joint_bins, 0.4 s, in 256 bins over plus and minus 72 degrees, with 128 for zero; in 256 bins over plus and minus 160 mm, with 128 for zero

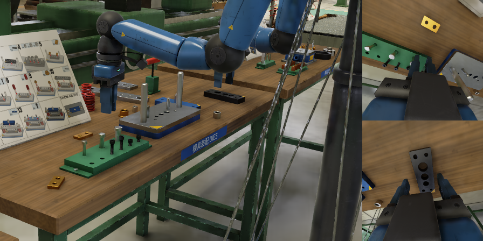R joints 41 1 97 0 -98 -26, 352 -455 65, 0 0 -100, -26 -97 0, 74. L joints -5 12 90 0 -102 7, 508 182 103, 0 0 -100, 4 -100 0, 19. Torso joints 801. Base. Camera -127 1456 529, 30 -90 -30, -94 -33 7

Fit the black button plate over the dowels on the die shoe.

129 127 124 128 133 127 201 128 128 128 128 128 128 50 128 128 128 128
